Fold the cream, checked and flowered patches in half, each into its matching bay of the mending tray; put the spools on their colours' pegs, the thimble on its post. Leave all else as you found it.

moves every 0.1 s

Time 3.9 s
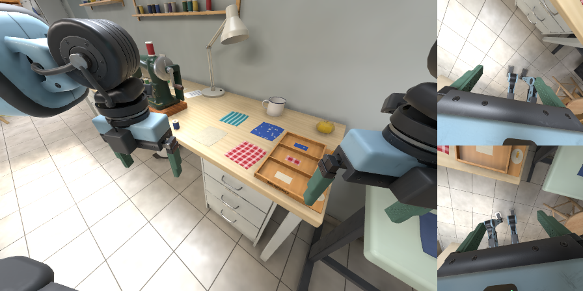C541 R552558277500600500597500477110e619517243 L463564301500600500597500477110e387521290

hold
R500498500 L500498500
R500495500e500505504 L500495500e501505503
R500490500e500507507 L500490500e502506505
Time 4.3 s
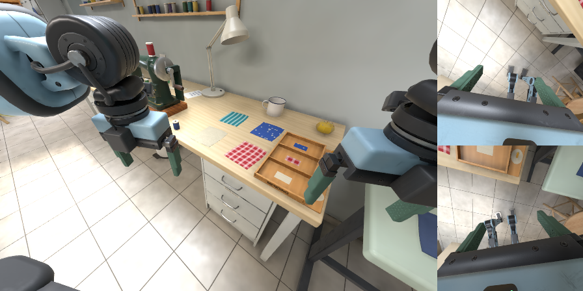C541 R552558277500600500597500477110e619519245 L463564302500600500597500477110e388523291

R500485500e499502506 L500485500e503501504
R500481500e498497505 L500481500e503496503
R500477500501500500500e497494504 L500477499e504493503
R500474500e496491504 L500475500501500500500e504490502
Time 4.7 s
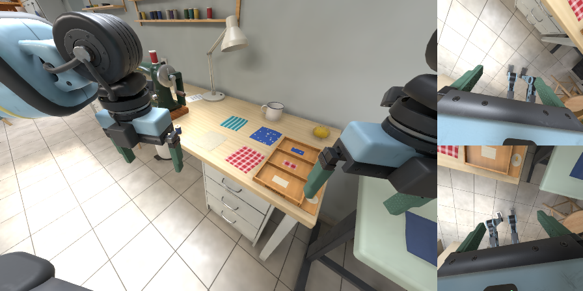C541 R552557280500600501597500477110e619526249 L464563304500600500597500477110e390530294

R500477499e496489503 L500477500e503489501
R500479500e497488502 L500479500e503488500
R500482500e497488501 L500481500e503488501
R500481500e497487501 L500481500e502487500
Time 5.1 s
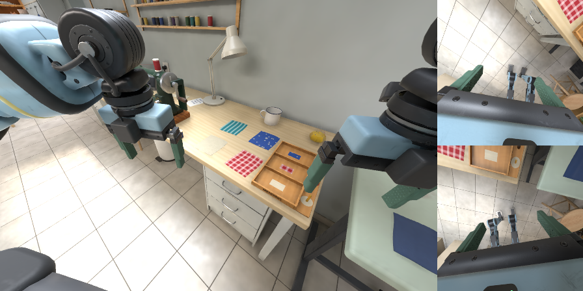C541 R553556282500600501597500477110e618530252 L464562306500600501597500477110e391534297

R500481500e497486501 L500481500e502486500
R499480500e497485501 L500480500e502485499
R500479500e497485501 L500479500e502485500
R500477500e497483500 L500478500e502484500
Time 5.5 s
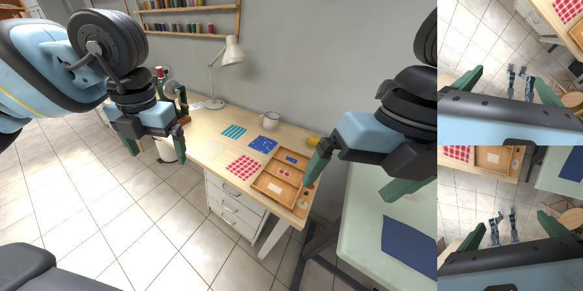C541 R553556284500600501597500477110e618533255 L465562309500600501597500477110e393537299

R500479500e497484500 L500479500e502484499
R500483500e498486499 L500482500e502486498
R500482500e498486499 L500482500e501485498
R500479500e497483499 L500479500e502483498
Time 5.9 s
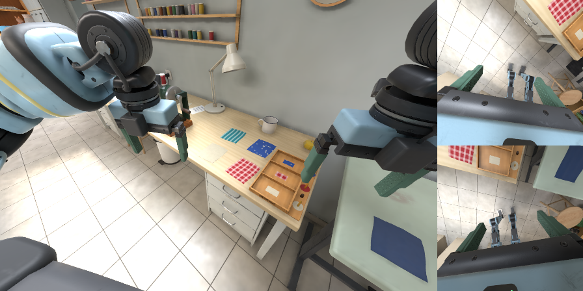C541 R554557287500600501597500477110e617535257 L465562311500600501597500477110e394539301

R500477500501500500500e497481498 L500477500e503482498
R500478500e497481498 L500478500e502481497
R500480500e497483498 L500480500e501482496
R500480500e497483497 L500481499e501483496
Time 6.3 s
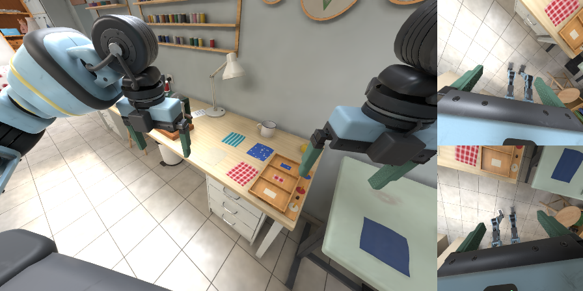C541 R555558291500600502597500477110e617538261 L466563315500600501597500477110e396541304

R500480500e497482496 L500480500501500500500e501483495
R500480500e496482495 L500480500e502482495
R500481500e496482494 L500480500500500500500e502482494
R500485500e496484494 L499484500e501484493
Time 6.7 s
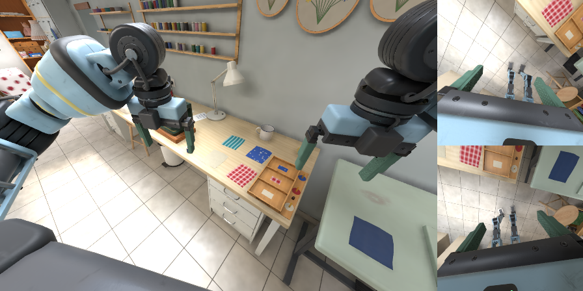C541 R556560297500600502597500477110e617541265 L468566322500600501597500477110e398545308

R500489500499500500500e496487493 L500490501499500500500e501487492
R500495501e496493495 L500496501e502493494
R500500501499500500500 L500500501499500500500e502500498
Le502504501
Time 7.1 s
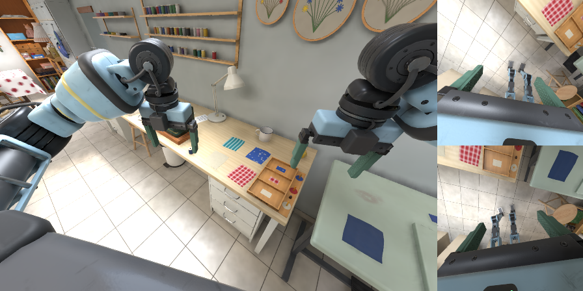C541 R557565302500600499597500477110e617543267 L469571327500600499597500477110e400547310

hold
R500496500 L500496499501500500500
hold
hold
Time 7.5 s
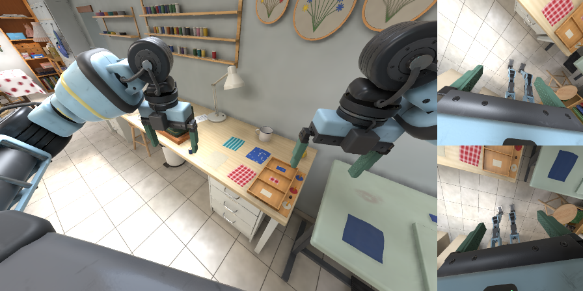C541 R557564302500600500597500477110e617543267 L469570326500600500597500477110e400548311

B505501495
B516502485
B528504473
B540505463
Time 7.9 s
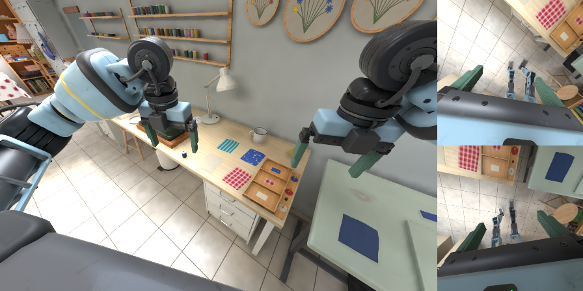C541 R557564302500600500597500477110e616543268 L469570326500600500597500477110e399548308

B550506454
B556507448
B561507443
B563507441
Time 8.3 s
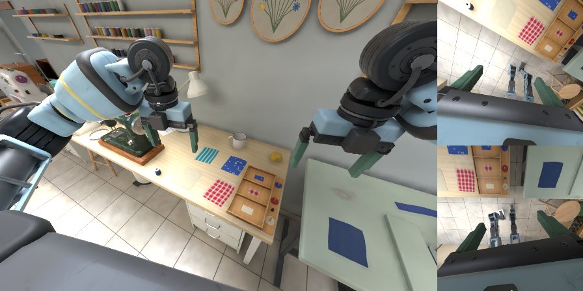C541 R557564302500600500597500477110e616543266 L469570326500600500597500477110e398548305

B562507441
B560507442
B555506448
B548505455
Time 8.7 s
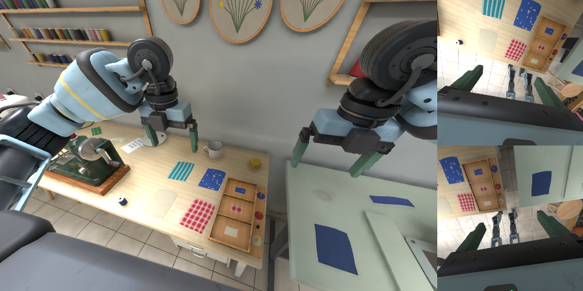C541 R557564302500600500597500477110e616543266 L469570326500600499597500477110e398548305

B538505464
B527504474
B515502485
hold
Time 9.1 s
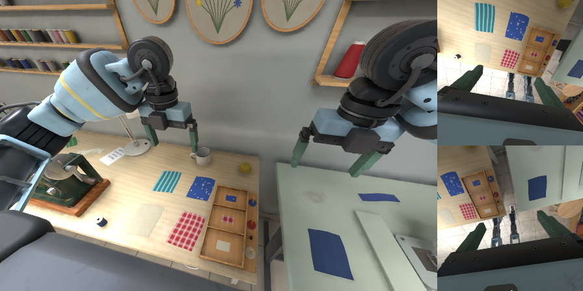C541 R557564302500600499597500477110e617543266 L469570326500600499597500477110e400548309

hold
L500499498
hold
hold
